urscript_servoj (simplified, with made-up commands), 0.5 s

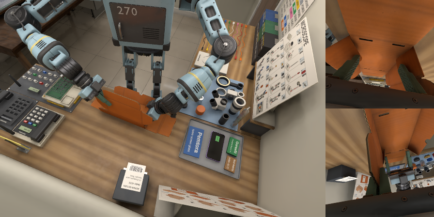R joints 76 45 -85 102 86 -39 -22, 481 -88 948, 23 66 -71, -95 32 0, 3. L joints 81 29 -103 75 122 -49 -85, 459 69 844, -17 -60 -78, 94 -34 6, 88. Torso joints 509. Base. Camera 907 141 1612, -53 2 -85, -7 100 7
right: servoj([1.3180, 0.7861, -1.4808, 1.7783, 1.5006, -0.6790, -0.3805])
right: rq_move(249)
left: servoj([1.4070, 0.5074, -1.8044, 1.3121, 2.1216, -0.8477, -1.4874])
left: rq_move(50)
set_torso([0.509])
set_base([0.000, 0.000, 0.0000])

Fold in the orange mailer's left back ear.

right: servoj([1.3118, 0.7855, -1.4838, 1.7763, 1.4936, -0.6708, -0.3757])
right: rq_move(255)
left: servoj([1.3878, 0.5605, -1.7535, 1.2399, 2.1457, -0.9430, -1.5809])
left: rq_move(51)
